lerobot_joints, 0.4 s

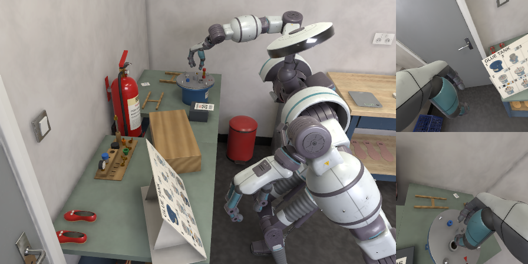R joints 86 118 -57 127 67 -65 68, 462 -665 270, 3 -3 -100, 70 -72 4, 38, tips 21 28 154, 33 87 155, 9 88 155. L joints 6 68 73 127 79 -108 25, 417 593 383, 0 0 -100, -97 -26 0, 40, tips 21 -27 153, 30 -88 155, 6 -88 154. Torso joints 402. Base. Camera 605 1150 1006, -8 -83 -56, -100 7 3
{"right_j1.pos": 86.4, "right_j2.pos": 118.3, "right_j3.pos": -56.8, "right_j4.pos": 126.7, "right_j5.pos": 67.4, "right_j6.pos": -65.1, "right_j7.pos": 68.3, "right_grip.pos": 32, "right_thumb_x.pos": 21.5, "right_thumb_y.pos": 28.5, "right_thumb_z.pos": 153.6, "right_index_x.pos": 33.5, "right_index_y.pos": 86.9, "right_index_z.pos": 154.7, "right_middle_x.pos": 9.3, "right_middle_y.pos": 87.5, "right_middle_z.pos": 154.8, "left_j1.pos": 6.1, "left_j2.pos": 68.0, "left_j3.pos": 73.0, "left_j4.pos": 126.8, "left_j5.pos": 78.8, "left_j6.pos": -107.7, "left_j7.pos": 25.5, "left_grip.pos": 34, "left_thumb_x.pos": 21.1, "left_thumb_y.pos": -27.5, "left_thumb_z.pos": 153.2, "left_index_x.pos": 29.7, "left_index_y.pos": -88.3, "left_index_z.pos": 154.5, "left_middle_x.pos": 6.0, "left_middle_y.pos": -88.1, "left_middle_z.pos": 154.3, "t1.pos": 402.2, "forward.pos": 0.0, "left.pos": 0.0, "turn_left.pos": 0.0}

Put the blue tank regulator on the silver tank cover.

{"right_j1.pos": 84.3, "right_j2.pos": 105.7, "right_j3.pos": -48.9, "right_j4.pos": 129.0, "right_j5.pos": 64.0, "right_j6.pos": -76.2, "right_j7.pos": 73.6, "right_grip.pos": 32, "right_thumb_x.pos": 21.6, "right_thumb_y.pos": 29.0, "right_thumb_z.pos": 153.6, "right_index_x.pos": 33.4, "right_index_y.pos": 87.0, "right_index_z.pos": 154.7, "right_middle_x.pos": 9.2, "right_middle_y.pos": 87.6, "right_middle_z.pos": 154.8, "left_j1.pos": 6.1, "left_j2.pos": 68.1, "left_j3.pos": 73.0, "left_j4.pos": 126.8, "left_j5.pos": 78.9, "left_j6.pos": -107.7, "left_j7.pos": 25.5, "left_grip.pos": 34, "left_thumb_x.pos": 21.0, "left_thumb_y.pos": -27.0, "left_thumb_z.pos": 153.2, "left_index_x.pos": 29.7, "left_index_y.pos": -88.4, "left_index_z.pos": 154.6, "left_middle_x.pos": 6.0, "left_middle_y.pos": -88.2, "left_middle_z.pos": 154.3, "t1.pos": 401.7, "forward.pos": -0.1, "left.pos": -0.1, "turn_left.pos": 0.0}
